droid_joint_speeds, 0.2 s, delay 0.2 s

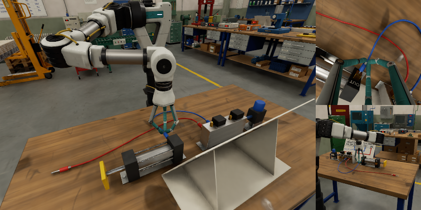R joints 73 42 -89 115 75 -86 -23, 510 -132 61, -1 0 -100, -10 100 0, 1, tips 0 -12 198, 0 2 198, -6 3 196. Torso joints 465. Base. Camera 962 -310 496, -80 27 -53, 35 94 -4

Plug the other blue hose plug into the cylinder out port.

[0.01, -0.06, 0.01, -0.13, 0.02, 0.00, -0.07, 0.58, 0.000, 0.000, 0.000, 0.001, 0.001, -0.005, 0.000, 0.000, 0.000, 0.000, 0.000, 0.000, 0.00]
